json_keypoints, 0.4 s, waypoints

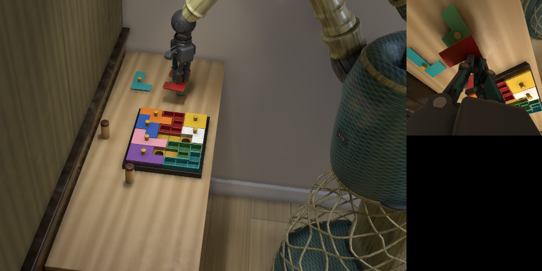R 586 -515 99, 0 0 -100, -28 96 0, 12. Camera 1086 1117 1291, -27 -71 -65, -95 29 7
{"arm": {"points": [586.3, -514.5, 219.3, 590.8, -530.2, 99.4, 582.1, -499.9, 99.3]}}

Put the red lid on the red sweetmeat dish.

{"arm": {"points": [637.6, -368.6, 218.8, 641.3, -377.6, 98.8, 634.2, -358.9, 98.8]}}
